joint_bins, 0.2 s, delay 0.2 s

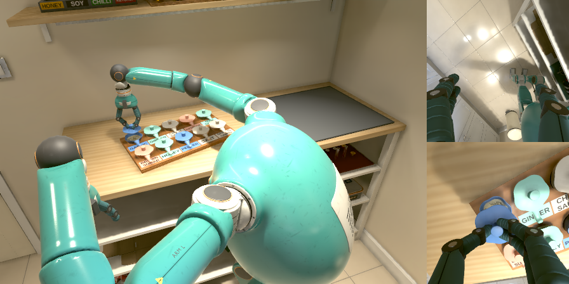R joints 111 52 -60 57 -93 104 2, 648 -237 962, 0 1 -100, -88 -47 0, 6, tips 0 -17 144, 12 6 145, -12 7 146. L joints 120 115 -62 127 -58 105 -45, 323 359 1056, 1 0 -100, 0 -100 0, 126, tips 0 75 145, 12 -74 147, -12 -74 147. Torso joints 391. Base. Camera -83 639 1578, 31 -77 -56, -94 -35 -4

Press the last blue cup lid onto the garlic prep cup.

128 128 128 128 128 128 128 0 128 128 128 128 128 128 128 128 128 128 128 128 128 128 128 128 255 128 128 128 128 128 128 128 128 128 128 128 128 128
